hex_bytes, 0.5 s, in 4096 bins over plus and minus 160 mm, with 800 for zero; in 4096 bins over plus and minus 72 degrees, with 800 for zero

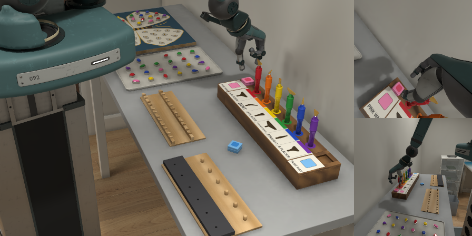R 203 634 1251, 3 100 2, 82 -3 57, 25, tips 15 19 124, 16 75 126, 7 43 74. Base. Camera 747, 0 55 84, 100 1 0

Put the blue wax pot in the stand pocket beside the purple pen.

800800800800800800BE98008008008008008008008008007258017E9
